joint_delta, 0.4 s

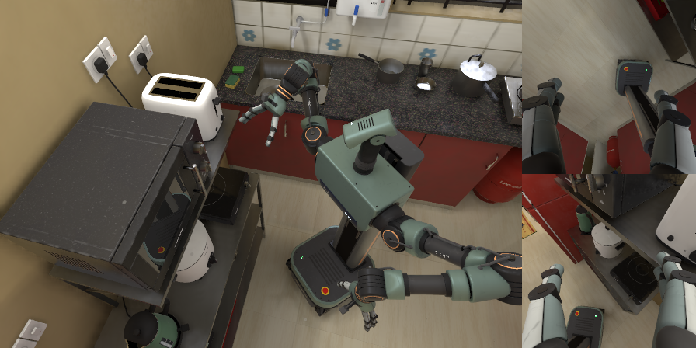R joints 69 119 137 -53 78 -56, 300 -309 1383, 79 11 -60, 14 -99 0, 126, tips 0 -75 146, 12 74 146, -12 74 146. L joints 15 129 136 -51 75 -54, 314 326 1156, 0 0 -100, 0 -100 0, 126, tips 0 75 145, 12 -74 147, -12 -74 147. Torso joints 704. Camera 640 396 2249, -25 -51 -83, -86 50 -5

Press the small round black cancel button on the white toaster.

R515519481560496444500t500500500i500500500m500500500 L500500500500501499500
